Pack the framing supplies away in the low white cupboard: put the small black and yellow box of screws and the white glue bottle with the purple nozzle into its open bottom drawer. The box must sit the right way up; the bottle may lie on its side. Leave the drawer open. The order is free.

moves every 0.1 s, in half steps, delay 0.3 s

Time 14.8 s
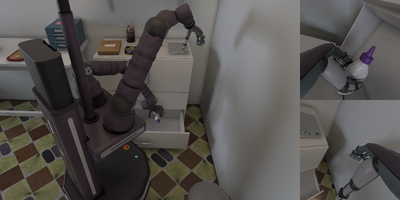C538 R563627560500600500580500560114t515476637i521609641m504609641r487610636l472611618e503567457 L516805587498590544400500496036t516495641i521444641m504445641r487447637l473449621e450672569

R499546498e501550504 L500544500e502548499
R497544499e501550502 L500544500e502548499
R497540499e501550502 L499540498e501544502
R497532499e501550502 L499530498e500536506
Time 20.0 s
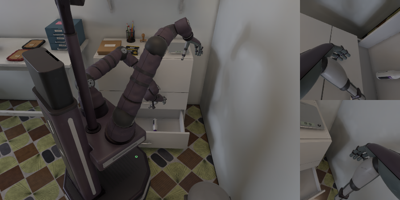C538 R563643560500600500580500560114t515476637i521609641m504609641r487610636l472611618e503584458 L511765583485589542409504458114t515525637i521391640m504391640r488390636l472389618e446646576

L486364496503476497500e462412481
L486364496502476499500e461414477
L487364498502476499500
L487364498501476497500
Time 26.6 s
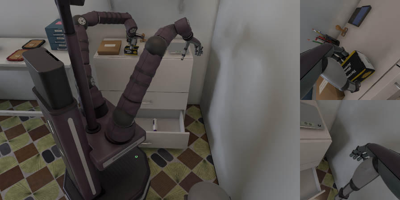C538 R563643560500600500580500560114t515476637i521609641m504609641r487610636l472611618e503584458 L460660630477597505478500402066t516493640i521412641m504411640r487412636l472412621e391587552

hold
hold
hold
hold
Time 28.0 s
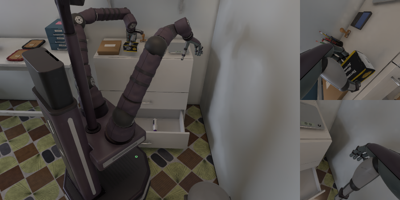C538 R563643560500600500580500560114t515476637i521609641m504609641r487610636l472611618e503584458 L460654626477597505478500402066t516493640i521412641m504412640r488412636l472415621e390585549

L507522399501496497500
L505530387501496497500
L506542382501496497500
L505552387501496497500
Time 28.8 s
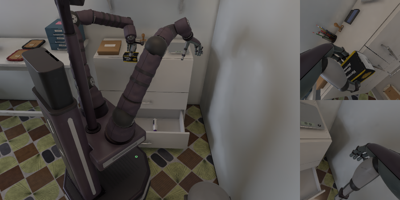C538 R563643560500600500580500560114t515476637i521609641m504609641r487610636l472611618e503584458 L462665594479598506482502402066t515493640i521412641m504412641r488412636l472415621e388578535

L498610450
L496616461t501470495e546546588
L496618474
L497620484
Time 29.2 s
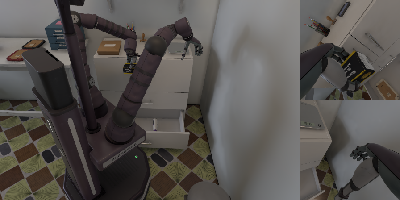C538 R563643560500600500580500560114t515476637i521609641m504609641r487610636l472611618e503584458 L463681582480598505484502401066t515493640i521412641m504412641r488412636l472415621e391580540

L497620490499500503500
L496622493
L496622493
L496622493e566596573
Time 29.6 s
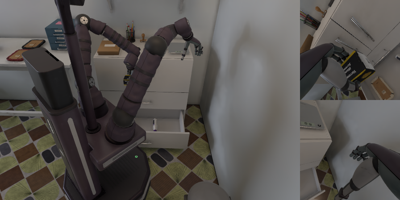C538 R563643560500600500580500560114t515476637i521609641m504609641r487610636l472611618e503584458 L462703577480598505484502401066t515493640i521412641m504412641r488412636l472415621e400589556

L496620493e562602566
L496622493
L496622493501502502500
L496620493
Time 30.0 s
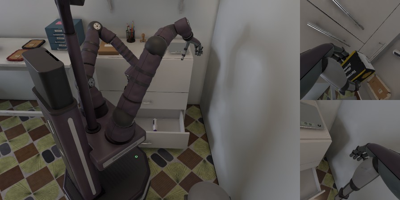C538 R563643560500600500580500560114t515476637i521609641m504609641r487610636l472611618e503584458 L461726576478598504484501401066t515493640i521412641m504412641r488412636l472415621e412604570

L496620493e549614534
L496620493
L494622494
L496622495501500502500
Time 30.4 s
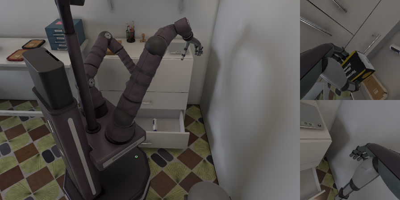C538 R563643560500600500580500560114t515476637i521609641m504609641r487610636l472611618e503584457 L460752575477597504483500401066t516493640i521412641m504412641r488412636l472415621e425628581

L497620497e532614506
L500620500500502500500e524616503
L502620506500502500500
L506620511
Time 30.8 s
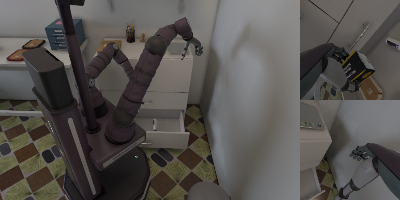C538 R563643560500600500580500560114t515476637i521609641m504609641r487610636l472611618e503584457 L460772574477597504484500401066t516493640i521412641m504412641r488412636l472415621e431644584

L507618515500502500500
L508616518e512604479
L511604520502504499500e506594479
L511590522
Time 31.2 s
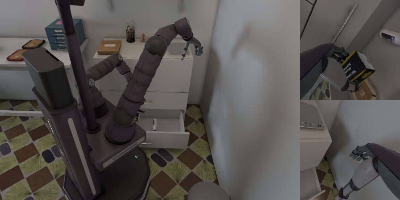C538 R563643560500600500580500560114t515476637i521609641m504609641r487610636l472611618e503584457 L460795575476597504483500401066t516493640i521412641m504412641r488412636l472415621e436665583

L512568517
L509550514
L505526509
hold
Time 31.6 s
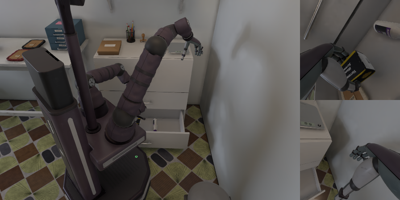C538 R563643560500600500580500560114t515476637i521609641m504609641r487610636l472611618e503584457 L462816579476597504481500402066t516493640i521412641m504412641r488412636l472415621e437682579

L501498502500502500500
hold
hold
L503508503
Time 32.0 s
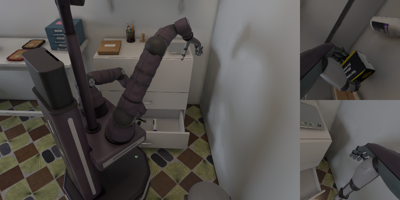C538 R563643560500600500580500560114t515476637i521609641m504609641r487610636l472611618e503584457 L463823581476597505481500402066t516493640i521412641m504412641r488412636l472415621e438688577

L504524507
L508548512
L509560516502502499500
L511560515
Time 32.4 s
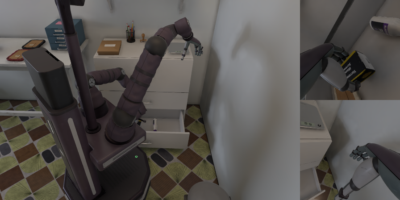C538 R563643560500600500580500560114t515476637i521609641m504609641r487610636l472611618e503584457 L463824581476597505480500402066t516493640i521412641m504412641r488412636l472415621e438688577

L509550514
L506536511
L504524507
L504514505
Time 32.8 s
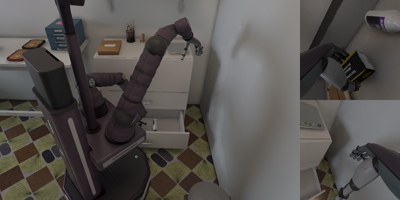C538 R563643560500600500580500560114t515476637i521609641m504609641r487610636l472611618e503584457 L465834583476597505479500402066t516493640i521412641m504412641r488412636l472415621e439697572

L503514503499502498500
Lt503468495i500516498m500507499r499504500
Li500516498m500507498r500505500
hold
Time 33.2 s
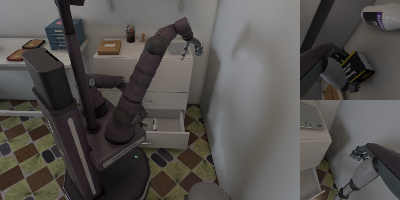C538 R563643560500600500580500560114t515476637i521609641m504609641r487610636l472611618e503584458 L466839585476597505479500402066t514495640i521414640m504413641r488413636l472415621e439702570

hold
L498512501t502484499i500508500m500504500r500502500
L498510501t499500500i501500500m500500501r499500500
Lt500502500i500498500m500498500r500498500l500498500
L497504499t500504500i500496500m500496500r500495500l500496500
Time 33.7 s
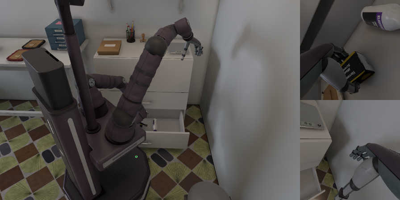C538 R563643560500600500580500560114t515476637i521609641m504609641r487610636l472611618e503584458 L466839585476597505479500402066t513496639i520415640m503414640r487414636l472415621e439702570

L499496496t501512500i500489500m500490500r500489500l500488500
L499486496t502524498i501479500m500479500r500482499l500478498
L500472494t502522498i501482500m501482500r501484499l500479497e496480514
L500456494r501488500e497464522
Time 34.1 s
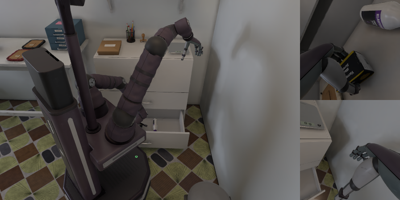C538 R563643560500600500580500560114t515476637i521609641m504609641r487610636l472611618e503584458 L466841585476597505479500402074t513500639i520411640m503411640r487410636l472412621e439703569

L501436489t501504499e497450528
L501420485m500499500e502436531
L501400479e501418535
L500386473e501406535
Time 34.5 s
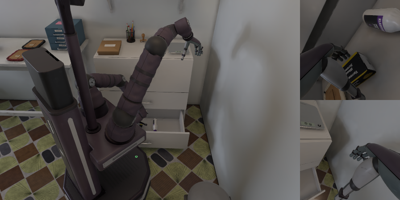C538 R563643560500600500580500560114t515476637i521609641m504609641r487610636l472611618e503584458 L466835584477597505478500402114t515524638i521391640m504391640r488391636l472388618e439699571

L497376465e500400532
L495374459e498400526
L493376454e501406516
L493382452e500408513
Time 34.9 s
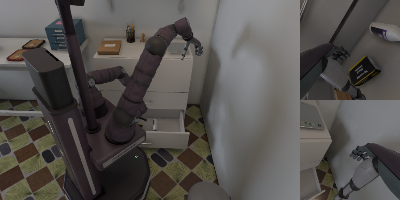C538 R563643560500600500580500560114t515476637i521609641m504609641r487610636l472611618e503584458 L466814580477597506478500402114t515524637i521391640m504391640r488390636l472388618e439680579

L493392454e498420507
L493406460
L494426468
L494444475
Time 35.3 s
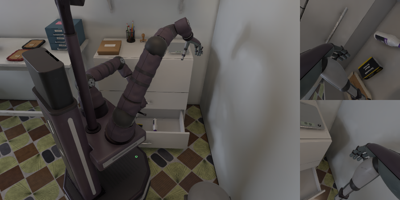C538 R563643560500600500580500560114t515476637i521609641m504609641r487610636l472611618e503584458 L465795572477597506478500402114t515524637i521391640m504391640r488390636l472388618e439667582

L497466484
L499482492
hold
hold
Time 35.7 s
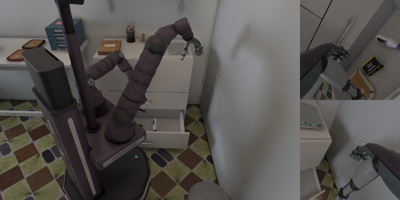C538 R563643560500600500580500560114t515476637i521609641m504609641r487610636l472611618e503583458 L464782567477597505478500402114t515524637i521391640m504391640r488390636l472388618e438656582

hold
hold
hold
L498500501
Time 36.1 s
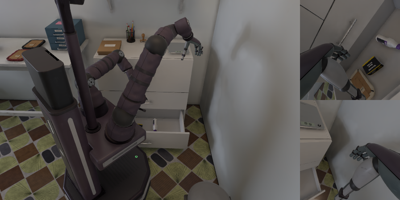C538 R563643560500600500580500560114t515476637i521609641m504609641r487610636l472611618e503583458 L464781566476597505478500402114t515524637i521391640m504391640r488390636l472388618e439654582

hold
hold
L500500500
hold
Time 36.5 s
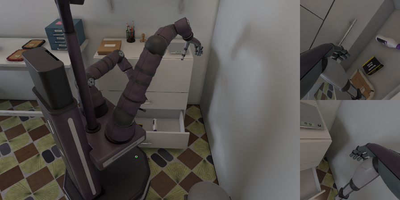C538 R563643560500600500580500560114t515476637i521609641m504609641r487610636l472611618e503583458 L464781567476597505478500402114t515524637i521391640m504391640r488390636l472388618e439654582

hold
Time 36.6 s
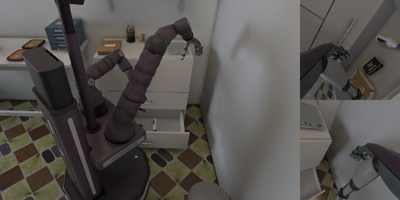C538 R563643560500600500580500560114t515476637i521609641m504609641r487610636l472611618e503583458 L464781567476597505478500402114t515524637i521391640m504391640r488390636l472388618e438655582

hold
hold
hold
hold
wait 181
done
